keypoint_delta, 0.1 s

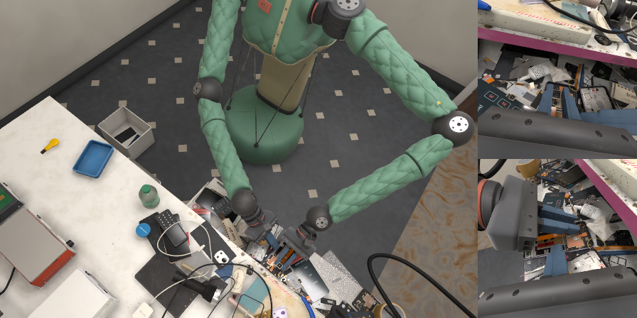R 216 1132 288, 58 64 -50, -65 0 -76, 0. L 234 1133 225, -55 57 -61, -74 0 67, 17. Camera 1174, 7 87 49, 100 -8 0

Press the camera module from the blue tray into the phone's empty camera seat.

R510511494 L494506491504501496497501502
